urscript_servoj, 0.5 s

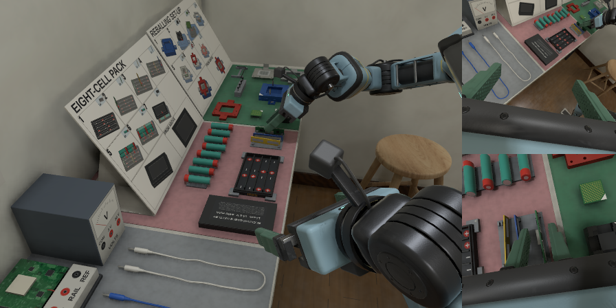R joints 74 46 -42 119 -146 87 49, 578 -260 33, 61 -1 -79, -1 -100 1, 29. L joints 57 73 12 116 -67 80 -15, 460 350 272, 45 -67 -59, -79 -61 9, 110. Torso joints 320. Base. Camera 468 725 634, 18 -79 -58, -98 -21 -2
servoj([1.2840, 0.7989, -0.7359, 2.0684, -2.5475, 1.5257, 0.8545]) # right
rq_move(188) # right
servoj([0.9863, 1.2694, 0.2123, 2.0201, -1.1680, 1.4027, -0.2650]) # left
rq_move(0) # left
set_torso([0.320])
set_base([0.000, 0.000, 0.0000])

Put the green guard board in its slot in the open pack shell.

servoj([1.2794, 0.7995, -0.7373, 2.0662, -2.5515, 1.5194, 0.8548]) # right
rq_move(255) # right
set_base([0.000, 0.000, -0.0001])
